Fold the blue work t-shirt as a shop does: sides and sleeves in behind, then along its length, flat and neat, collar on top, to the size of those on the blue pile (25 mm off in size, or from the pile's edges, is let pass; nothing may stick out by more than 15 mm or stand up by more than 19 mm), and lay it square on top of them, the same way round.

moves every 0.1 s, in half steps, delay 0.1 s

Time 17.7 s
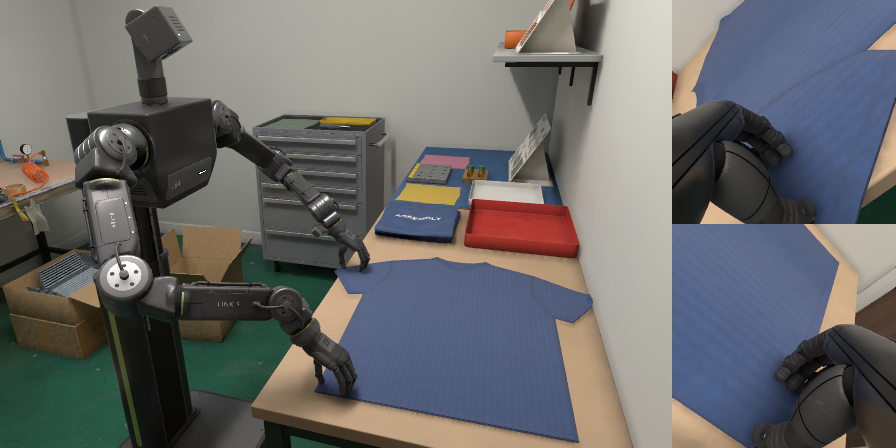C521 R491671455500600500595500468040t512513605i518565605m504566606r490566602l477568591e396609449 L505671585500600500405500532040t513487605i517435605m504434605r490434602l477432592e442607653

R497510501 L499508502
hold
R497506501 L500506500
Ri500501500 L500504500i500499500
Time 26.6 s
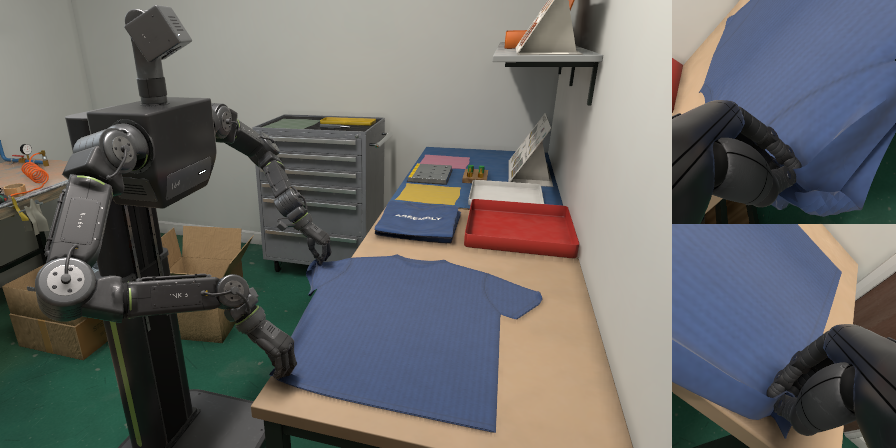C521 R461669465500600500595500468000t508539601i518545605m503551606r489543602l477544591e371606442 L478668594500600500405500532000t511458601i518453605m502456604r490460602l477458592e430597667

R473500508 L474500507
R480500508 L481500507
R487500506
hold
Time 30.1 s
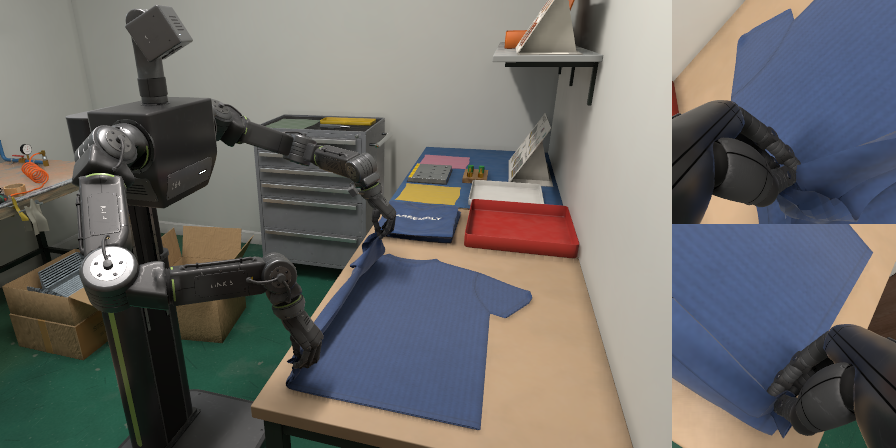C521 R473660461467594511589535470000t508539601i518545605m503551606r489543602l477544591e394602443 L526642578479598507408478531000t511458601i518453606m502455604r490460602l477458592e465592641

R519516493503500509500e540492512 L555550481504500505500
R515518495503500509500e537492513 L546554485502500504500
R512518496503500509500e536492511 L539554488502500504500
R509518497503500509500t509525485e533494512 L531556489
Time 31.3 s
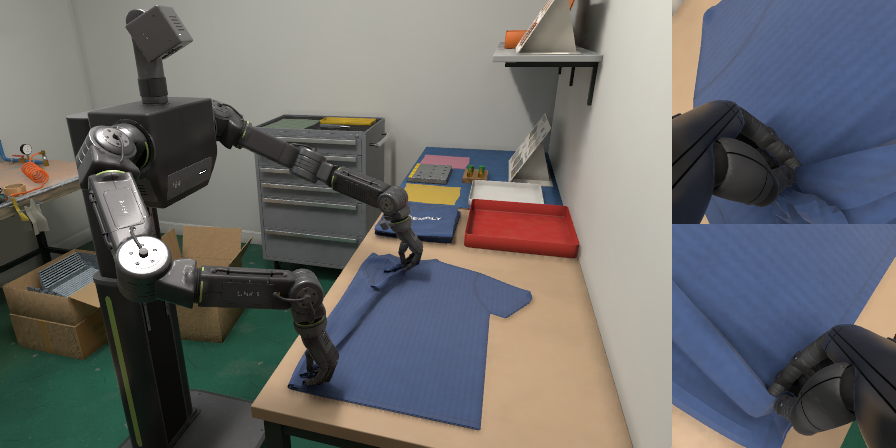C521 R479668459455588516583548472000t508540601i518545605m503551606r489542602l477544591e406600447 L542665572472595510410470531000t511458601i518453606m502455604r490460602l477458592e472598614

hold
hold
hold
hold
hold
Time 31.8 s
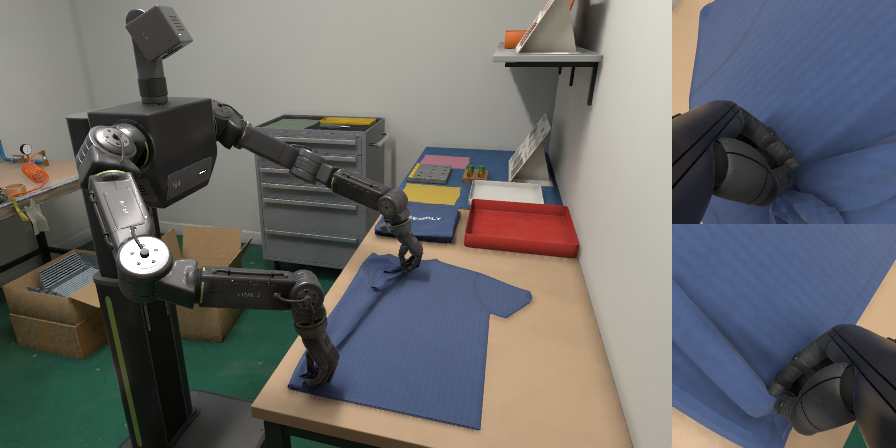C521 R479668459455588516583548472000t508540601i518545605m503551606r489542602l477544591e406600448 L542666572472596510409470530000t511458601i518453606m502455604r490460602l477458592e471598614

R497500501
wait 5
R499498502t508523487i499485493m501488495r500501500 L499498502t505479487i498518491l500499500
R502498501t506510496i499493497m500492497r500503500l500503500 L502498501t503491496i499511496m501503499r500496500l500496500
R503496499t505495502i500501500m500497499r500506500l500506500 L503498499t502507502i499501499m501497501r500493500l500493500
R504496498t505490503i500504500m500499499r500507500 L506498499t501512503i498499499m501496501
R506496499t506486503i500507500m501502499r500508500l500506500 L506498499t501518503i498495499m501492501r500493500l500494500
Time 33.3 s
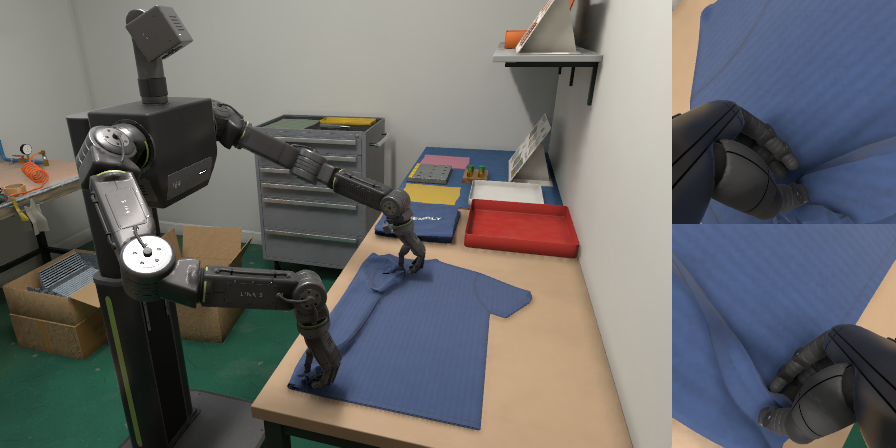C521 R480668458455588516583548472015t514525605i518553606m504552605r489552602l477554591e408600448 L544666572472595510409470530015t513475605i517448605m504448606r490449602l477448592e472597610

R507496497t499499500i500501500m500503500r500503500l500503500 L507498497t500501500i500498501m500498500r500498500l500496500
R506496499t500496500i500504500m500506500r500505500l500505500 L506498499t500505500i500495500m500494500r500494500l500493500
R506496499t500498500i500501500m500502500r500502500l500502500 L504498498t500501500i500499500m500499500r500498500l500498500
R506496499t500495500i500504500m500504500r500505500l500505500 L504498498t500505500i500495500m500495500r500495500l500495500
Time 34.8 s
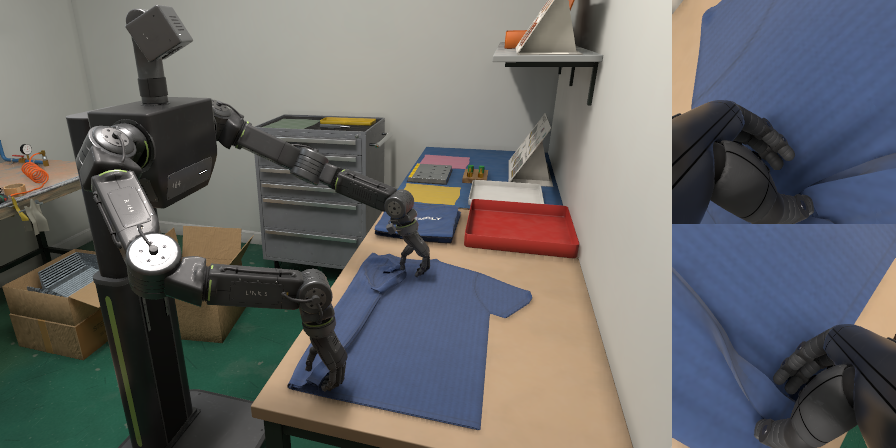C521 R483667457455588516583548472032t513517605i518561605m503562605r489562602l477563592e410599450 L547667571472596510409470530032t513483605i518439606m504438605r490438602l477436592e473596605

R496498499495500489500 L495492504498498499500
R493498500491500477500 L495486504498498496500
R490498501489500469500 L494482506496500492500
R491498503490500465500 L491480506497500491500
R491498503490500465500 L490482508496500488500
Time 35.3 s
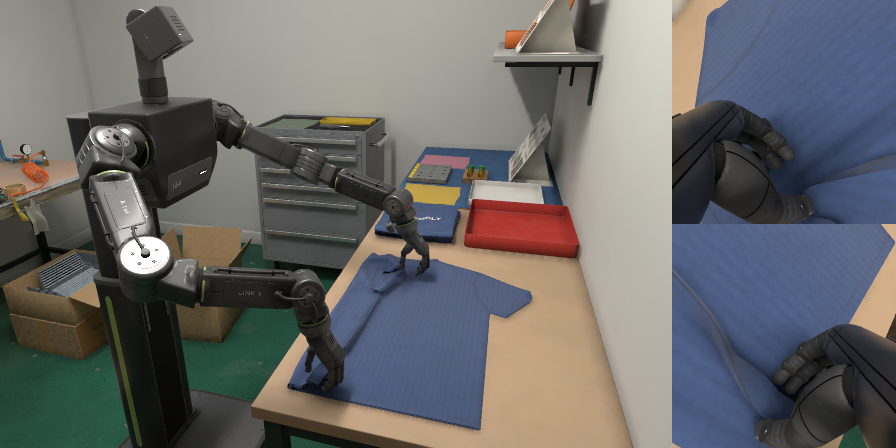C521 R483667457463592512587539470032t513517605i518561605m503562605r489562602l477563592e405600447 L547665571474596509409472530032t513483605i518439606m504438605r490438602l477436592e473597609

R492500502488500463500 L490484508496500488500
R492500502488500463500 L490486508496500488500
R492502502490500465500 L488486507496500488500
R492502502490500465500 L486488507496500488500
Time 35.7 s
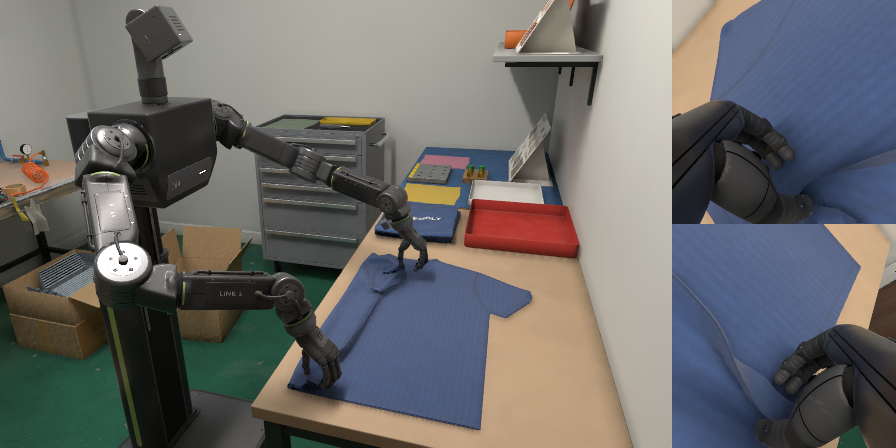C521 R482667457482598506593518468032t513517605i518561605m503562605r489562602l477563592e397601444 L546663572480598507407479531032t513483605i518439606m504438605r490438602l477436592e471598616

R493504500488500463500 L485490509494500487500
R494504501486500462500 L481492511494500487500
R494504501486500462500 L476492511494500487500
R495504504489498466500 L472492513494500484500
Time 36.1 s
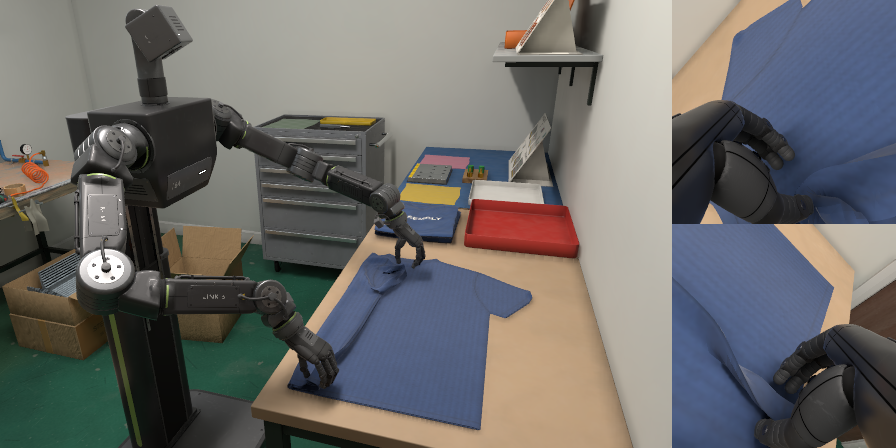C521 R482668457503600499595497468032t513517605i518561605m503562605r489562602l477563592e389604443 L544661573487599504406487531032t513483605i518439606m504438605r490438602l477436592e468599624

R496504502491498470500 L470492514494500484500
R500502500494500477500 L466494516495500482500
R504502498495500485500 L464494515494500484500
R513500494497500491500e508506505 L464494515494500484500
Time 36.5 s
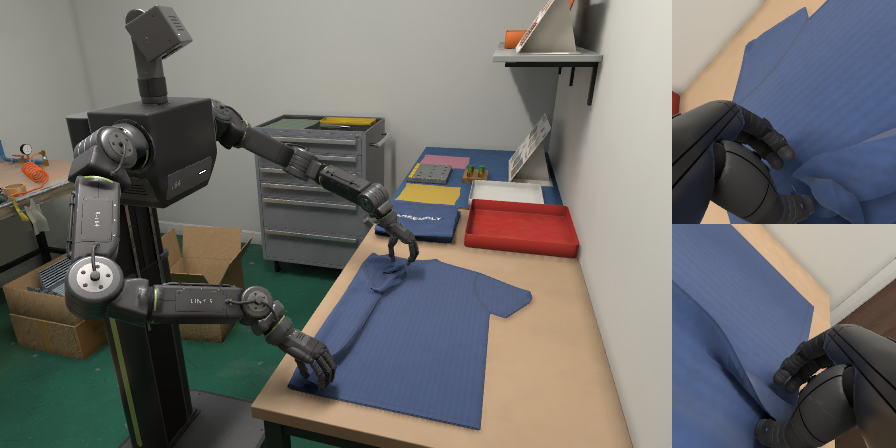C521 R482669457520598494593479469032t513517605i518561605m503562605r489562602l477563592e383607444 L540660575497600502405496531032t513483605i518439606m504438605r490438602l477436592e464601632

R520500492497500493500 L464494515494500484500
R530500491 L467496514495500485500
R534500489 L471496512494500487500
R538500486499500497500 L473498508496500488500
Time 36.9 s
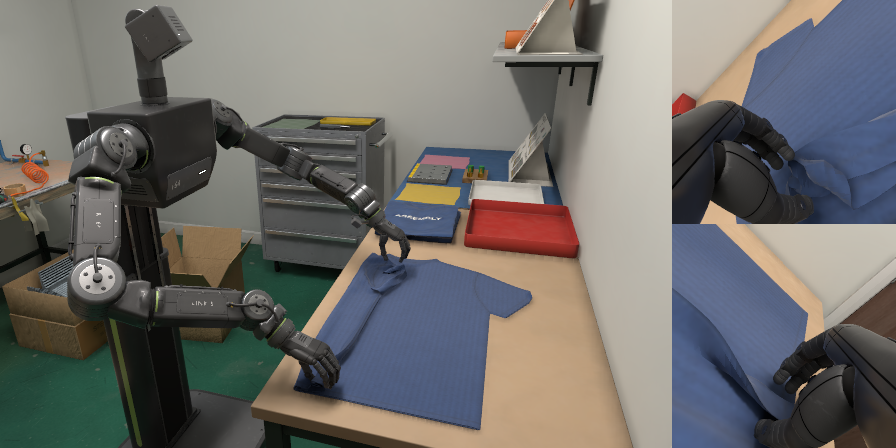C521 R486669456525597492592474469032t513517605i518561605m503562605r489562602l477563592e385608445 L534659577506600498405506531032t513483605i518439606m504438605r490438602l477436592e459602640

R539500488 L476498508496502488500
R540500486 L476500508496502488500
R538500486 L477502509495500489500
R538498486 L478502507495500489500
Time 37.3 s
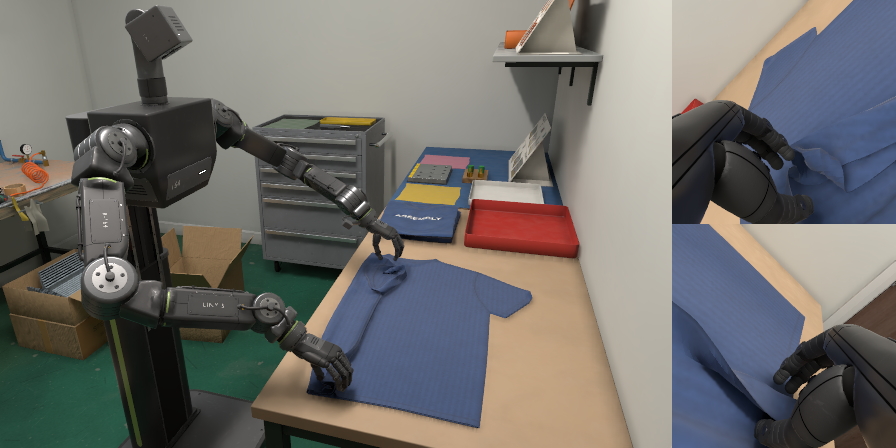C521 R492669453525596492591473469032t513517605i518561605m503562605r489562602l477563592e390609447 L531659579513599496406514531032t513483605i518439606m504438605r490438602l477436592e455603644

R535500487 L480504506497500491500
R537498488t500501500 L480506506498500492500
R537500488 L481508504498500492500
R538500486 L482508505498500492500
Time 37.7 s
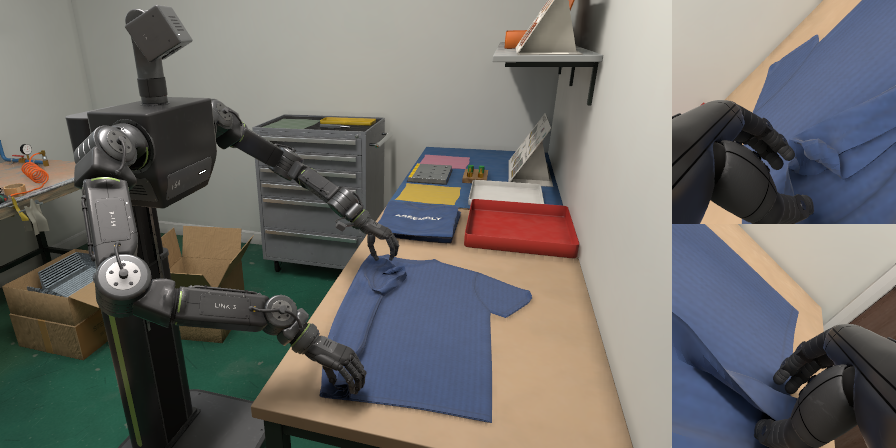C521 R498669451525596492591473470032t513517604i518561605m503562605r489562602l477563592e395609449 L528660580519598494407520531032t513483605i518439606m504438605r490438602l477436592e451604647

R535500487 L483510503497500493500
R525498490 L488506504
hold
L497498501499500497500
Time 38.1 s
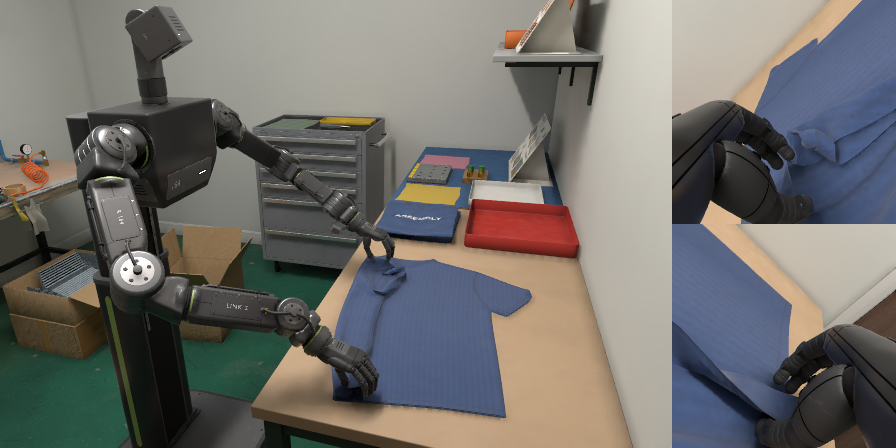C521 R504669449525596492591473469032t513517604i518561605m503562605r489562602l477563592e401608451 L525662580522597493408523531032t513483605i518439606m504438605r490438602l477436592e449606649

hold
hold
hold
R496500502
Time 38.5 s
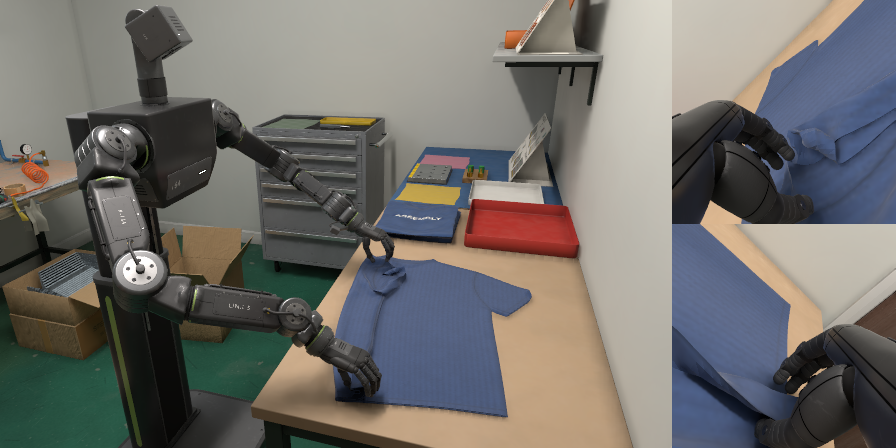C521 R505669449526596492591473469032t513517604i518561605m503562605r489562602l477563592e402608451 L525661580523597492408525531032t513483605i518439606m504438605r490438602l477436592e448606649

R493500503
R488500504
R482500505t500499500
R474500507
R470500509e478500490
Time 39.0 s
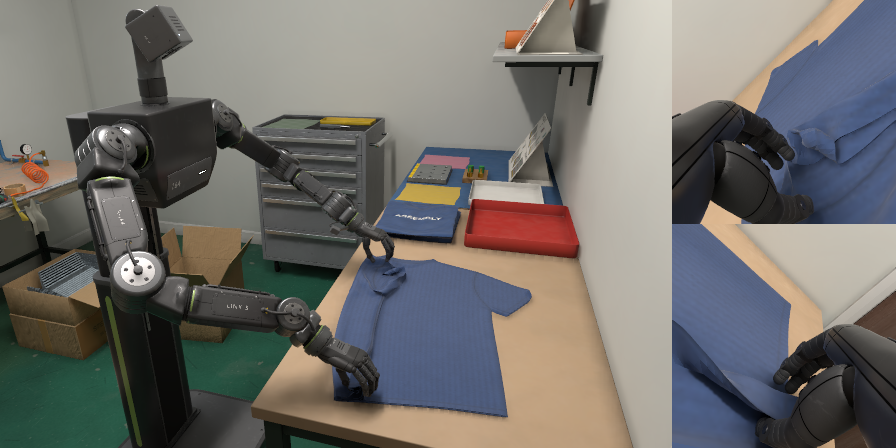C521 R504669449526596492591473469031t513518604i518561605m503562605r489562602l477563592e400608451 L525661580523597492408524531032t513483605i518439606m504438605r490438602l477436592e448606649

R465500510t500498500e474500488
R463500512e472500489
R460500514e469502489
R457500515t500498500e466502490
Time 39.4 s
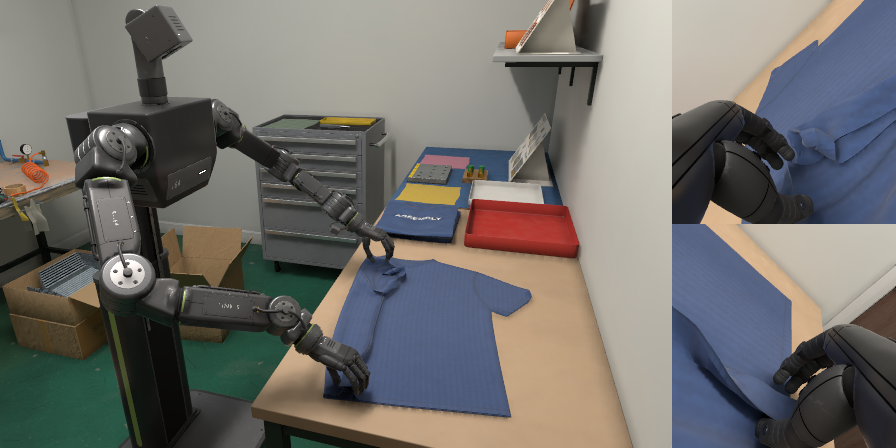C521 R499669451526596492591473469031t512518604i518561605m503562605r489562602l477563592e396609449 L525661580523597492408524531032t513483605i518439606m504438605r490438602l477436592e448606649

R457500515e466502490
R457500515e466502490
R458500513e468502491
R460500514e469500492
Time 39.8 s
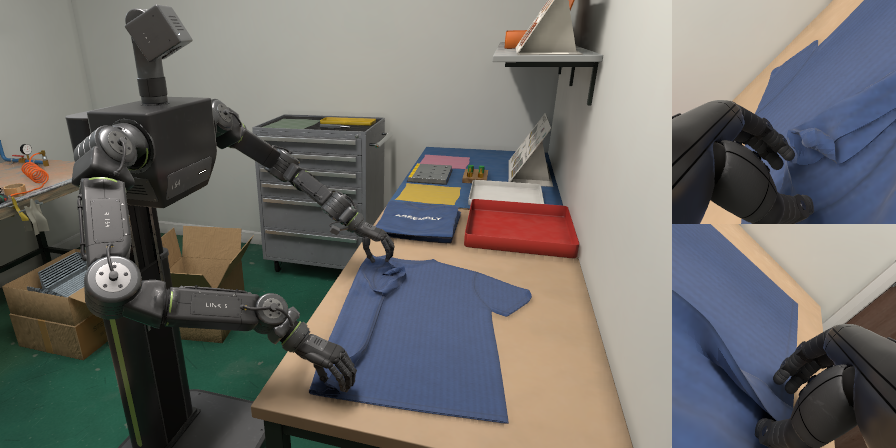C521 R492669453526596492591473469031t512517604i518561605m503562605r489562602l477563592e390609447 L525661580523597492408524531032t513483605i518439606m504438605r490438602l477436592e448606649

R462500514
R465498513
R469498511t500497501
R474500507
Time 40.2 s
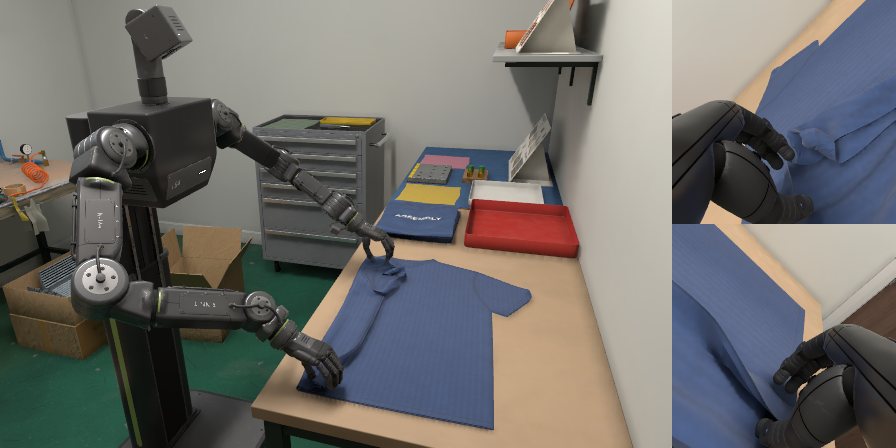C521 R486669455526596492591473469031t512517604i518561605m503562605r489562602l477563592e384609446 L525661580523597492408524531032t513483605i518439606m504438605r490438602l477436592e448606649

R480500506
R486500503
R491500503
hold
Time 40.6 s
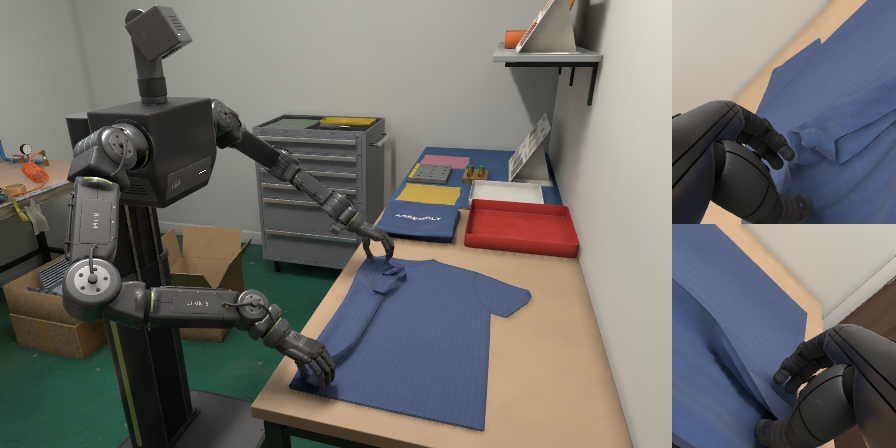C521 R483669457526596492591473470032t513517605i518561605m503562605r489562602l477563592e382608445 L525661580523597492408524531032t513483605i518439606m504438605r490438602l477436592e448606649

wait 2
Rt500498500
hold
L498500499
R498500499501500503500 L499504497501500503500
R498500499503500507500 L502506494
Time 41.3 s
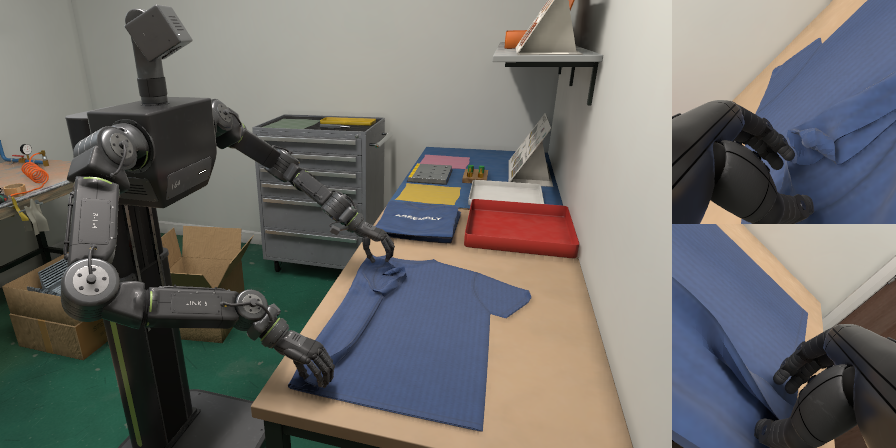C521 R482669457526596492591473469032t513517605i518561605m503562605r489562602l477563592e381608445 L525662580523597493408524531032t513483605i518439606m504438605r490438602l477436592e448606649

R498498499502500511500 L504510491503500507500
R498498499503500514500 L506512487502500508500
R498498499505500515500 L508514484503500509500
R498498499506500516500t500498500 L507518483503500509500
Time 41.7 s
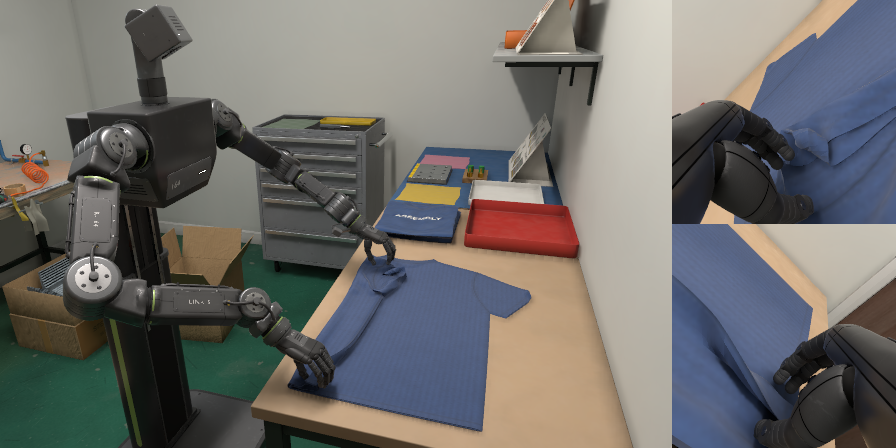C521 R482669457520598493593479469032t513516605i518561605m503562605r489562602l477563592e383607444 L526663579520598493407521531032t513483605i518439606m504438605r490438602l477436592e450606647

R498496499507500519500 L507516483503500509500
R498496499507500519500 L507518483503500509500
R498496499505500518500t500501500 L507516483503500509500
R497496501506500516500 L505516484502500508500
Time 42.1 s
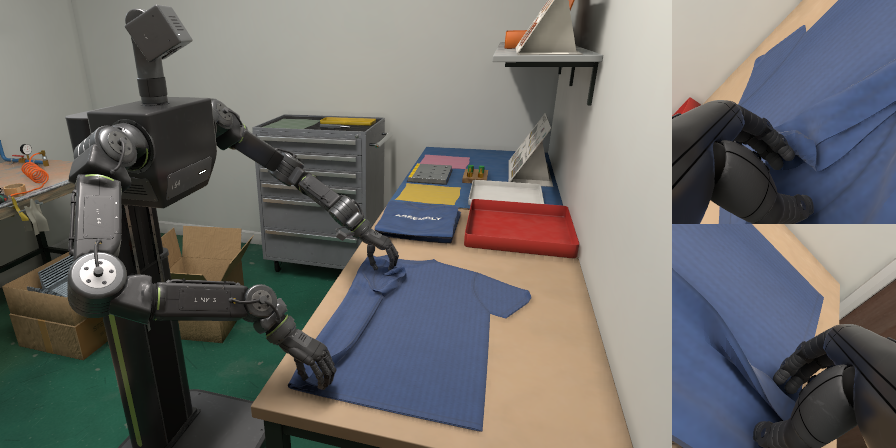C521 R482669456510599497594490468034t513515605i518561605m503562605r489562602l477563592e386605443 L527667576514599495406515531032t513483605i518439606m504438605r490438602l477436592e452607643

R497496501505500515500t500502500 L506514487502500508500
R497498501504500512500 L505510489
L502506494502500504500
hold
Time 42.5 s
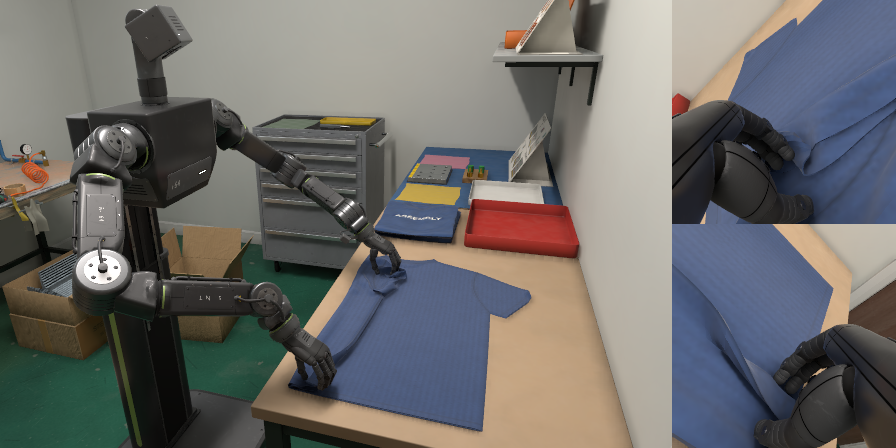C521 R481669456501600499595498468032t513517605i518561605m503562605r489562602l477563592e388603442 L528669574510599496406510531032t513483605i517439606m504438605r490438602l477436592e454608639

L498500499
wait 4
L500500500
hold
L500500500i500500499
hold
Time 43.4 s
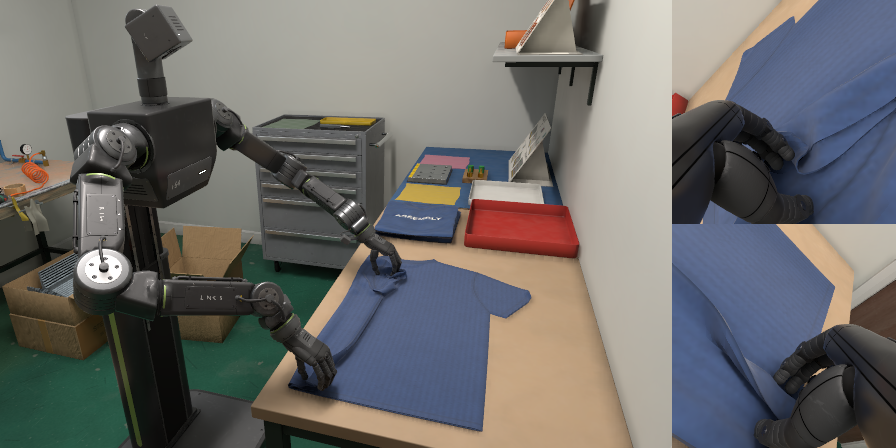C521 R481669456501600500595499468032t513517605i518561605m503562605r489562602l477563592e389603442 L529670573509600497406510531032t513483605i517439606m504438605r490438602l477436592e455608638

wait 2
Rt500502500i500498500m500498500r500498500l500498500 L500500500t500498500i500501501m500502500r500502500l500502500
Rt500506499i500497500r500494500l500495500 L501500498t500493499r500505500l500505500
Rt500502500i500498500m500498500r500498500l500497500 L501500498499500502500t501481495i500507499m500505499
Rt500505499i500498500r500495500l500495500 L501500498501500503500t503470489i500514496m500509497r500505500l500505500
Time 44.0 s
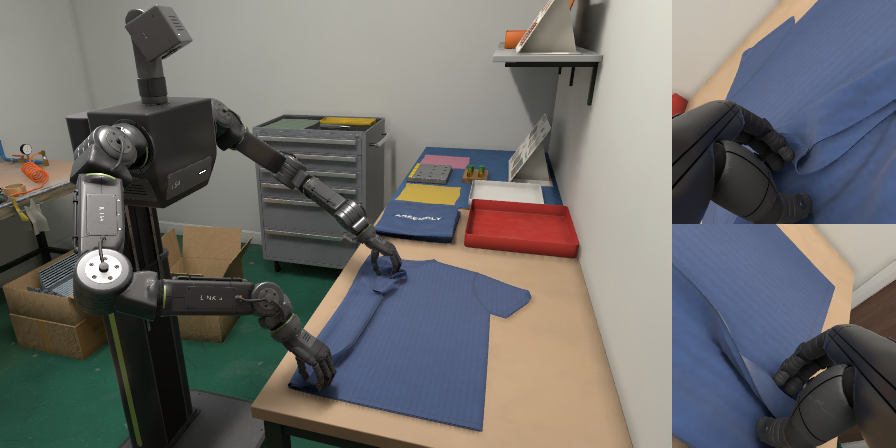C521 R481669456501600500595499468027t513520604i518559605m503560605r489559602l476560592e389603442 L529670573509600497406510531027t512479604i517440605m504440605r490441602l477439592e455608637

Rt501515496i500492498m500495499r500496500 L503498499t504469486i500517495m500510497r500504500l500504500
Rt503528490i499485496m500492498 L503498499t503480490m500508497r500504500l500504500
Rt504530486i499483494m500490496r500497500l501497500 L501498498t501491496i499509497m500506499r500504500l500504500
Rt503521489i500487495m500492497r500496500l500496500 L501500498t501493497i499510497r500504500l501504500
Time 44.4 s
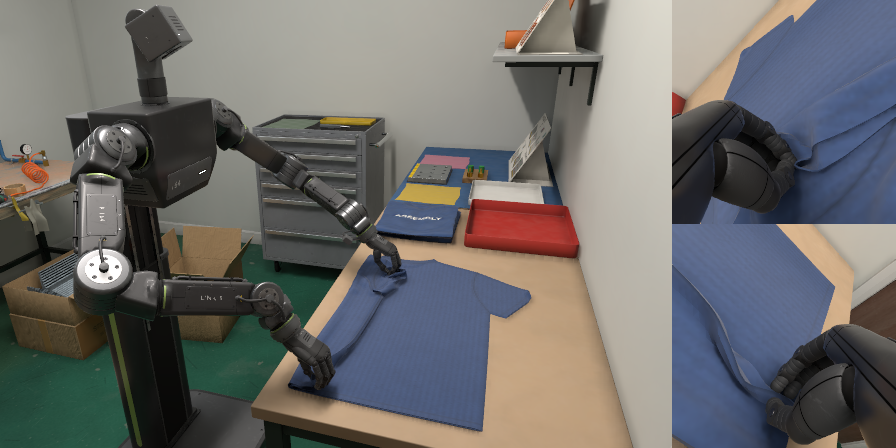C521 R481669456501600500595499468002t514538600i517550603m503554604r489555602l476557592e389603442 L530670573508600497405508531000t515455596i518450603m504450602r490446602l476445592e456608637

Rt502517491i500487495m500493498r500496500l500496500 L501500498501500503500t501493497m500503500r500504500l501504500
Ri500486495r500496500l500497500 L501498498t502491496i500511497m500503500r500504500l500504500
Rt502517491i499485495m501494499r500497500l500497500 L502498497m500503500l500503500
Rt502518490i499484494m501493498r500497500l500497500 Lt502489494i500512495m500504499r500503500l500503500
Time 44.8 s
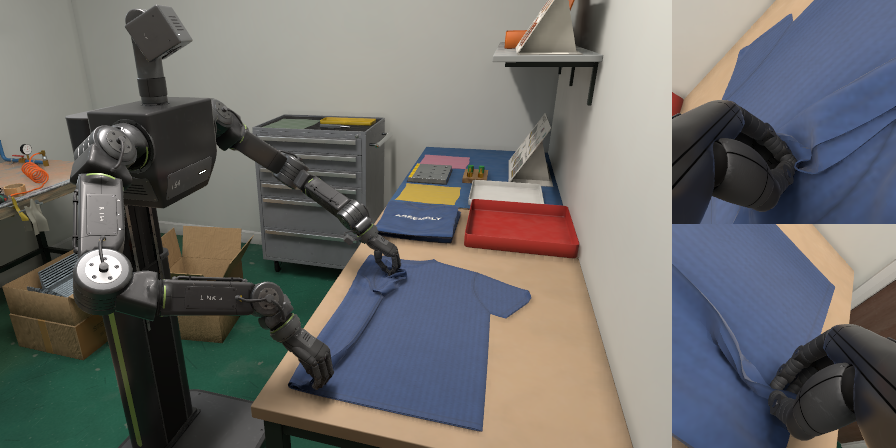C521 R481669456501600500595499468000t515539600i518551604m503551603r489550602l477552592e389603442 L530670573507600498405507532000t514455598i518451604m504453603r490451602l477450592e456608636

Rt502519490i499483494m500492498r500497500l500497500 L501498498t502488493i499514495m500504499
Rt502520489r500497500l500497500 L503498499502500501500t502487493m500504499r500502500l500502500
Ri498482493m500492497 L503498499t502486492i499515494m500504499r500502500
Rt502521488m501491497r500498500l500498500 L501500498501500503500t503484491i499516493r500502500l500502500
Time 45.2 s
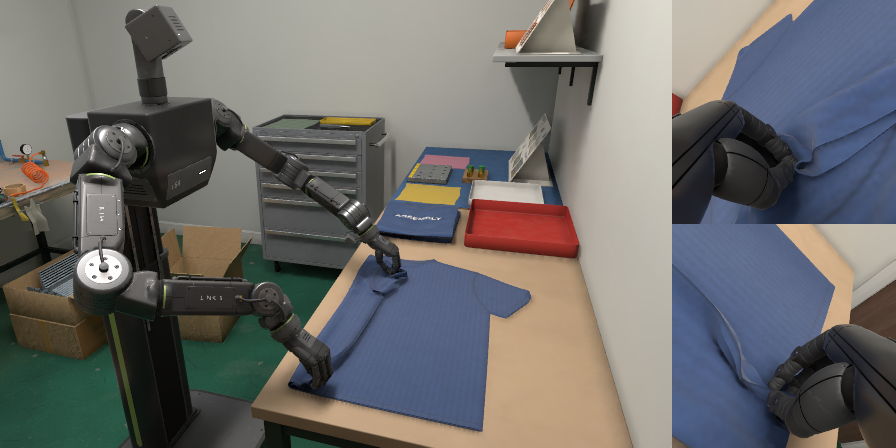C521 R481669456501600500595499468000t515539601i519551605m503550604r489547602l476548592e389603442 L531670572506600498405507532000t514454598i518451605m503456603r490454602l477452592e457608635

Ri499481492r500498500 L501500498t503484490m501504498r500502500l500502500
Rt504521487l501498500 Li498517493m501504498r500502500l500502500
Rt503522487i502480492m500491496 Lt500512506i500500501m500498503r500502500l500503500
Rr500499500 Lt499509507i498502501m499500503r500505500l500506500
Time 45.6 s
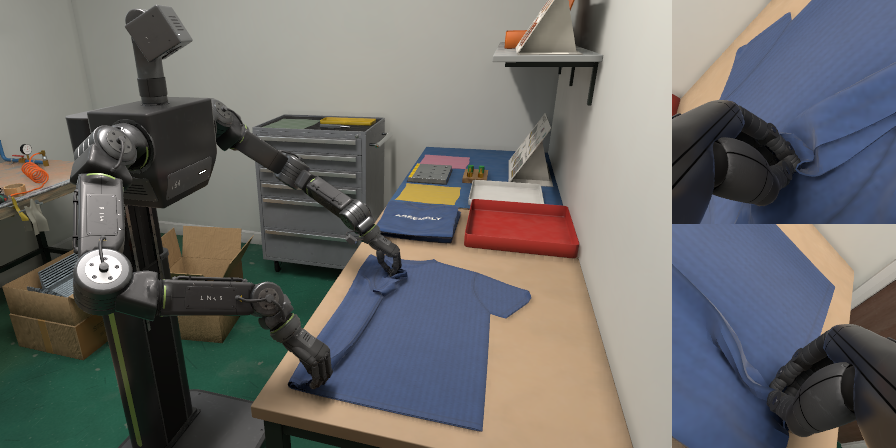C521 R481669456501600500595499468000t516539601i518551605m504548605r489545602l477546592e389603442 L531670572505600498405506532000t514451597i522455604m504457603r490456602l477454592e457608634

Rt501523487r500499500l500499500 Li496500502m499501502r500505500
Rt500524486m501490495r500498500l500499500 Lt500506504i498504500m500503501
Lt500505502i499507499m500505500
Rl500499500 Li499508498
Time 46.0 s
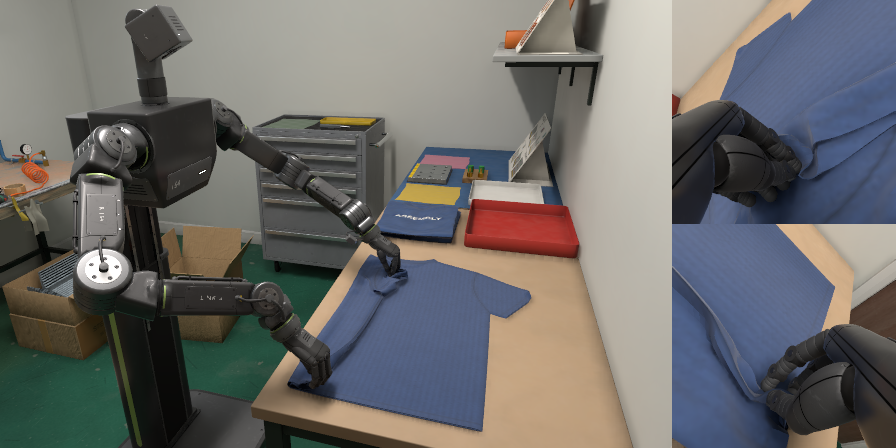C521 R481669456501600500595499468000t516540601i525547605m503548605r489543602l477545592e389603442 L531670572505600498405506532000t512455603i519453606m503458606r490461602l476460592e457608634

Rl500499500 Li499508498
Lt502492498i498509497m501504498
Lt504480490i497515494m502507496
Lt506469480i497522489m502511493
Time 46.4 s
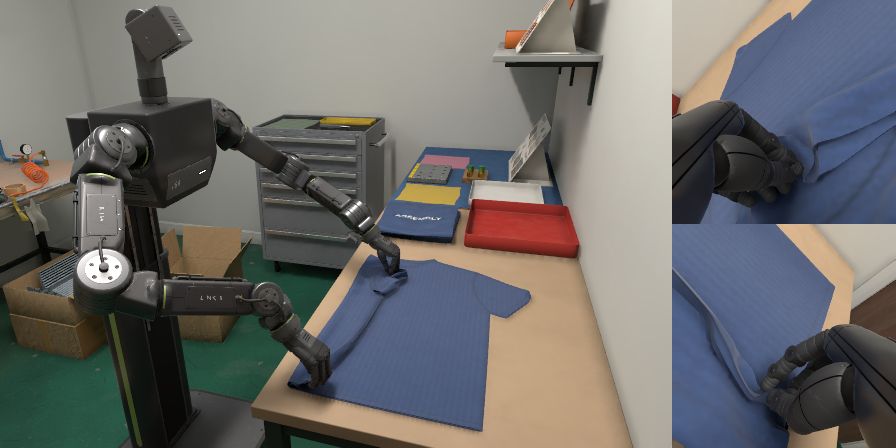C521 R481669456501600500595499468000t516540601i525547605m503548605r489542602l477544592e389603442 L531670572505600498405506532000t512455603i519455606m503461606r490461602l477460592e457608634

hold
Lt506471481i499522489
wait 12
Rm501490496
hold
Rt501524486
Rm500490495r500499500l500499500
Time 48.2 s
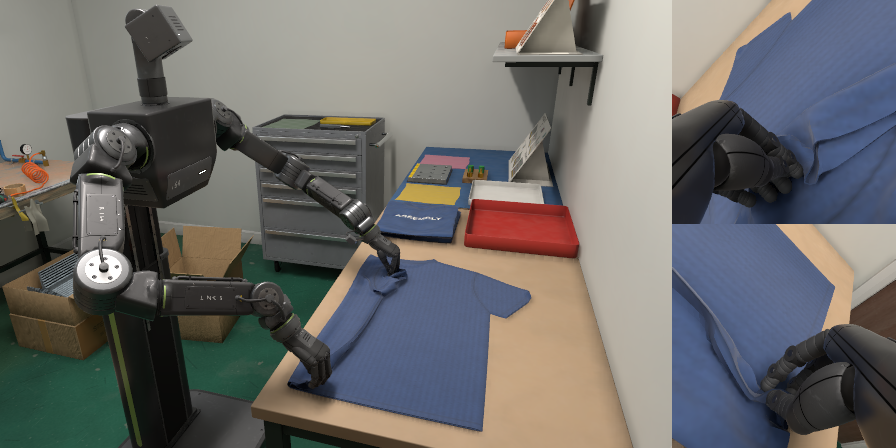C521 R481669456501600500595499468000t516540602i525547605m504548606r489542602l477544592e389603442 L531670572505600498405506532000t511451601i518457606m503461605r490461602l477460592e457608634

Rt501525485
Ri492482493
hold
Ri494481492m501491496r500499500
Ri500479490l500499500
hold
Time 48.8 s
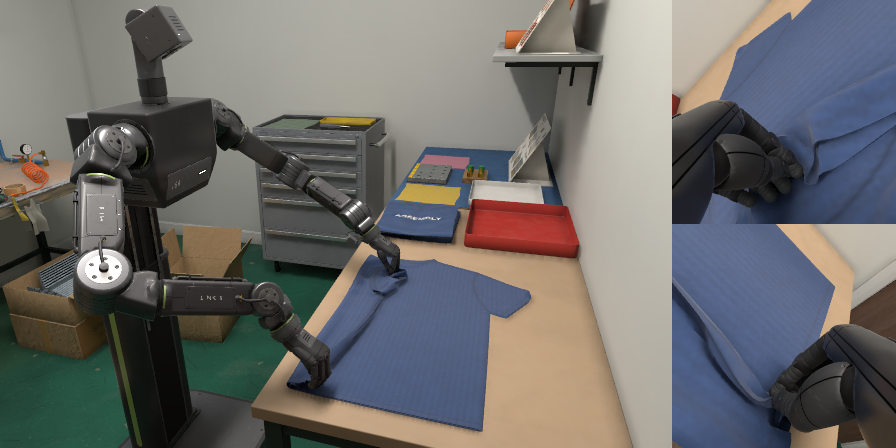C521 R481669456501600500595499468000t512542601i516548606m503545604r489541602l477543592e389603442 L531670572505600498405506532000t511451601i518457606m503461605r490461602l477460592e457608634

hold
Rr500499500
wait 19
L497494501t506477486i498518491m501509495
L499488502499500497500t504489494i498512495m501505497r500499500l500498500
L498484503t502510502i500498500m500493501r500492500l499490501
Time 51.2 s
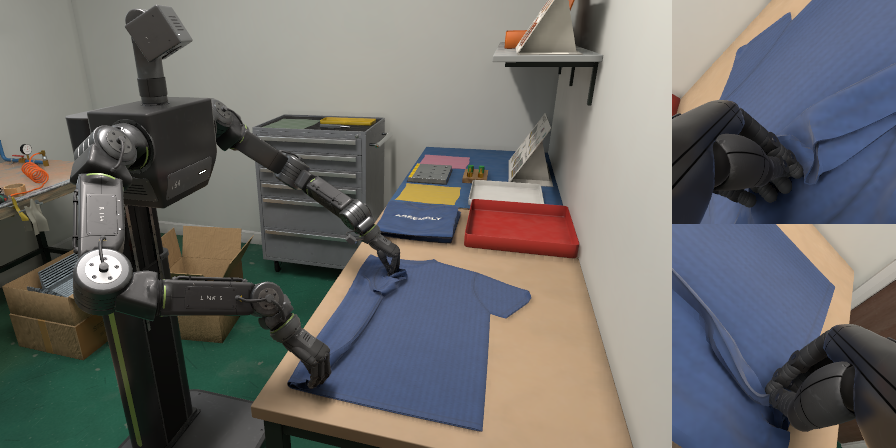C521 R481669456501600500595499468000t514542601i519548606m504545605r489540602l477542592e389603442 L531670572505600498405506532000t512451601i518457606m503461605r490461602l477460592e457608635

L498484503t501512503i500501500m500497500r500496500l499496500
L496486502499500497500t501516503i501496500m500492500r500494499l501493500
L497488501t501513504i500499500m500497500r500498500l501499499
L496490499t501517503i500494499m500492500r500493500l501495500
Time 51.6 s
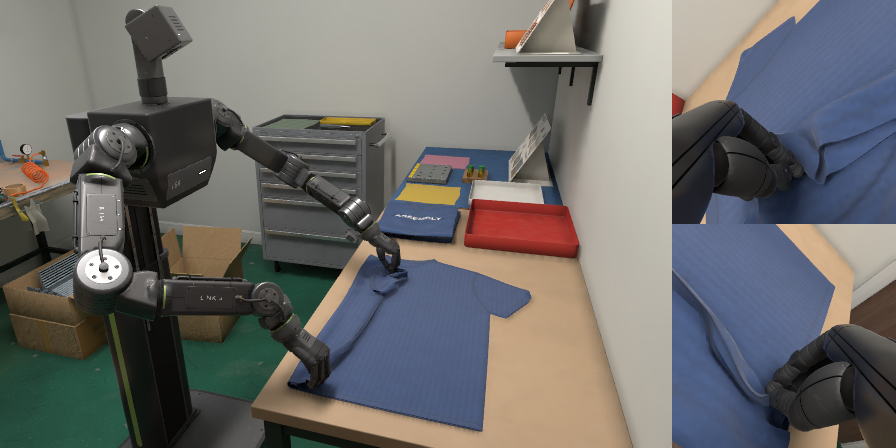C521 R481669456501600500595499468000t514542601i519548606m504545605r489540602l477542592e389603442 L531667572507600498405507532000t512454601i518456606m503459605r490456602l476454592e457607636

L494492501498500499500t501512504i500495501m500496502r500499500l500500499
L494494498t501517504i500492500m500491501r500495500l500495500
L493496496499500497500t501514504i500496500m500494502r500499500l500499500
Rt503523486 L491496489499500497500t500519505i500491500m500489502r500494500l500493500
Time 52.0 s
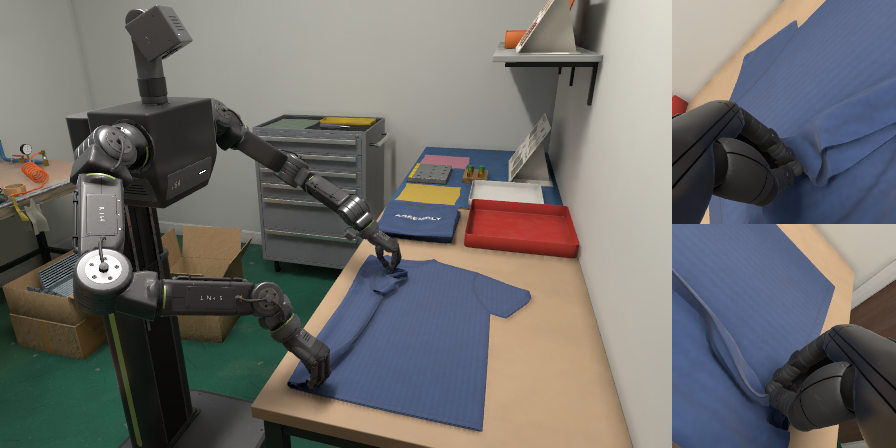C521 R481669456501600500595499468000t514542601i519548606m504545605r489540602l477542592e389603442 L531666572507600497405508532000t512456600i519455605m503458603r490452602l477451591e457607637

L488496485499500497500t500508502i499498500m500497501r500499500l500499500
L489496483499500497500t500508501i499493500m500493500r500494500l500494500
Rt503523485i497479490m500491495 L490498486t500502500i499498500m500498500r500499500l500499500
Rl500499500 L493500488t500507500i500493500m500493500r500493500l500493500
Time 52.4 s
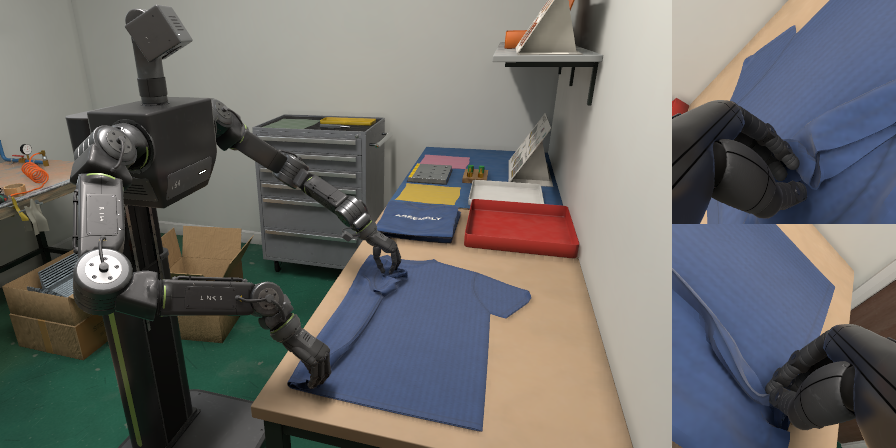C521 R481669456501600500595499468000t514543601i519548606m504545605r489540602l477542592e389603442 L529666570509600497406509531012t512473605i518448605m503449605r490448602l477446592e456608636

Ri497478490 Lt500502500i500499500m500499500r500499500l500499500
L495504497t500507500i500494500m500494500r500494500l500494500
L496506499t500502500i500499500m500499500r500499500l500499500
L496510499t500507500i500494500m500493500r500493500l501493500
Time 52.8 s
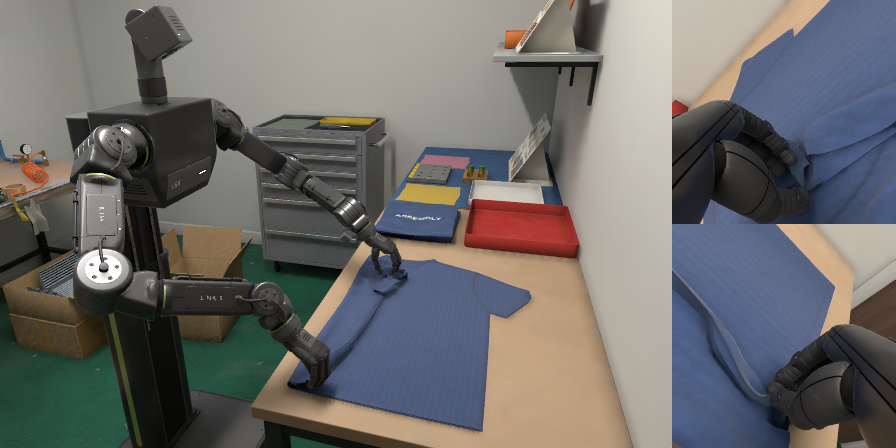C521 R481669456501600500595499468000t514543601i518548606m503545605r489540602l477541592e389603442 L529666568509600497406510531022t512478605i518443605m503444605r490443602l476442592e456609635

L497512498t500501500i500499500m500499500r500499500l501498500
L497514498t500505500i500495500m500495500r500495500l500495500
L498514499t500503500i500497500
L497510501
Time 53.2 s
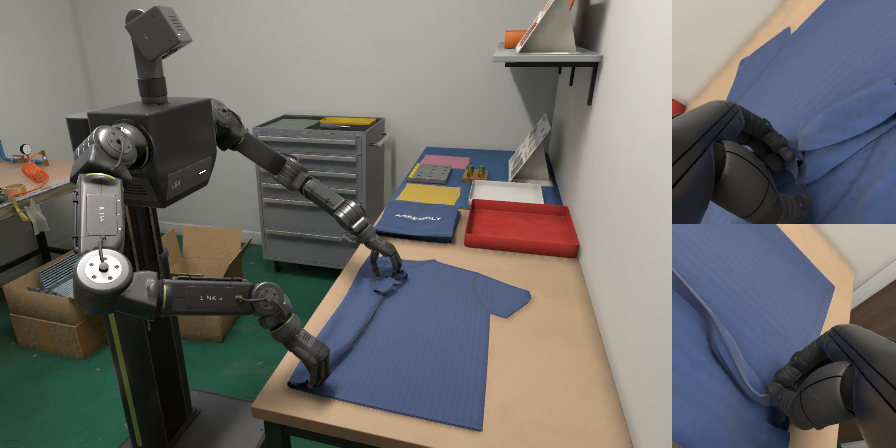C521 R481669456501600500595499468000t514543601i519548606m503545605r489540602l477541592e389603442 L528668568509600497406510531030t512482605i518439605m503439605r490439602l477437592e456609635

Lr500499500
Li500499500
hold
Li500499500
hold
hold
Li500499500
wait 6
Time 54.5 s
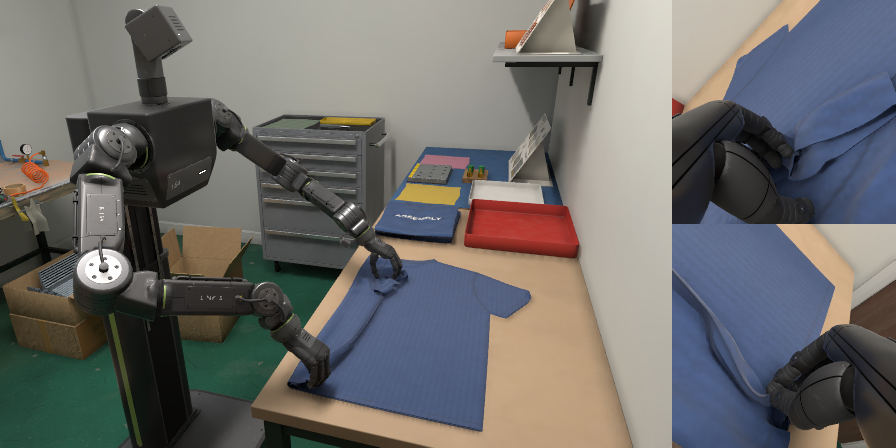C521 R481669456501600500595499468000t514543601i519548606m503545605r489540602l477541592e389603442 L528669568509600497406510531036t512485605i518436605m503436605r490436602l476434592e456610634

L499500497500488500500t500499500m500501500r500501500l500501500
L499500494500476500500i500501500m500502500r500502500l500502500
L500500493500466500500t501494499i500502500r500506500l500506500
L500498493500466500500t501489498i500505499m500503499
L499498494500472500500t502483496i500508499m500504499r500505500l501504500
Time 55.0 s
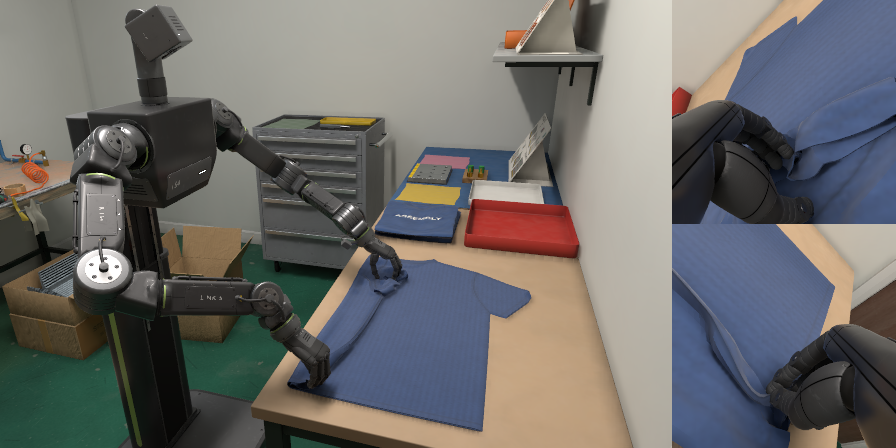C521 R481669456501600500595499468000t514543601i519548606m503545605r489540602l477541592e389603442 L528669567509600498403510522033t512483605i518438605m503438605r490438602l476437592e455612632

L501498496500478500500t501484496i500508499m500505499r500503500l501503500
L501500498501484498500i500507499m500505499r500503500l500503500
L503500499t500493498i500506499m500505499r500504500l500504500
L503500499500494500500t500496499i500505499r500504500l500504500
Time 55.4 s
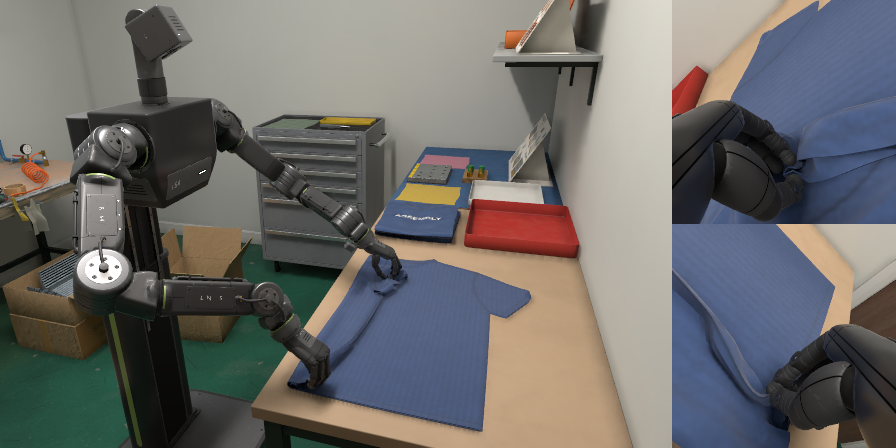C521 R481669456501600500595499468000t514543601i519548606m503545605r489540602l477541592e389603442 L529669566510600499401510508009t514466601i518446604m503443604r490443602l477442592e455614628

L503498502500496500500t500497499m500503500r500504500l500504500
L502498501t500496499i500504499m500503500
L502498501m500503500r500502500l500502500
L502500501t501495499i499504499m500503500r500502500l500502500
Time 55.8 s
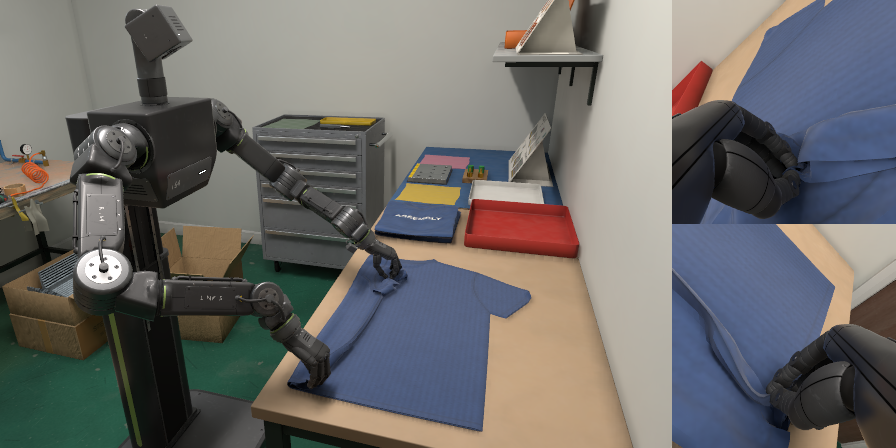C521 R481669456501600500595499468000t514543601i519548606m503545605r489540602l477541592e389603442 L529669566510600500401510505002t514463600i518450603m503447604r490448602l477446592e455615627

L503500502i499505499r500502500l500502500
L503500502t501495499m500502500r500502500l500502500
Lt501494498i500506499m500502500r500502500l500502500
L502498501m500502500r500502500l500502500
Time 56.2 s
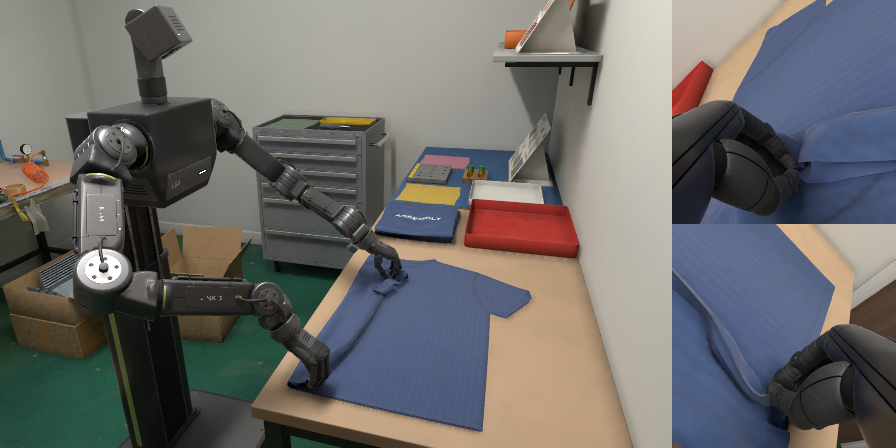C521 R481669456501600500595499468000t514543601i519548606m503545605r489540602l477541592e389603442 L530669567510600500401510505000t513463601i517450604m503450604r490450602l477449592e455614626

L502498501t501493497i500507498m500502499r500502500l500502500
L502498501i500507498m500502499r500502500l500502500
L502498501t501492497
L502498501
